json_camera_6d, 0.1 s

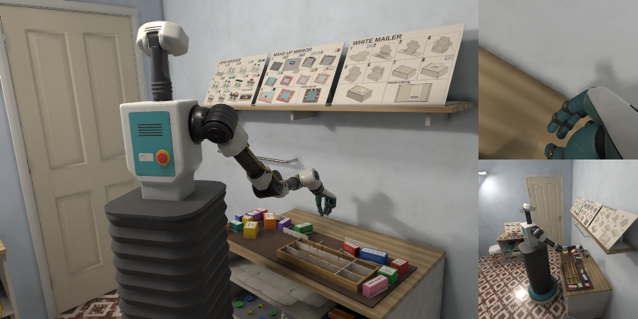R 400 250 1595, 6 98 21, 83 -17 53, 12, tips 15 33 124, 23 60 125, 6 60 126, -10 40 66, -21 39 60. Base. Camera 699, -6 -98 -21
{"arm": {"position": [0.400, 0.250, 1.595], "rotation": [-0.552, -0.142, 0.822, 0.832, -0.166, 0.530], "gripper": 0.012, "thumb": [0.015, 0.033, 0.124], "index": [0.023, 0.060, 0.125], "middle": [0.006, 0.060, 0.126], "ring": [-0.010, 0.040, 0.066], "little": [-0.021, 0.039, 0.060]}, "base": [0.000, 0.000, 0.000]}

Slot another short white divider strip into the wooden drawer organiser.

{"arm": {"position": [0.403, 0.251, 1.589], "rotation": [-0.556, -0.141, 0.819, 0.829, -0.166, 0.534], "gripper": 0.012, "thumb": [0.015, 0.034, 0.124], "index": [0.023, 0.060, 0.125], "middle": [0.006, 0.060, 0.126], "ring": [-0.010, 0.040, 0.066], "little": [-0.021, 0.039, 0.059]}, "base": [0.000, 0.000, 0.000]}
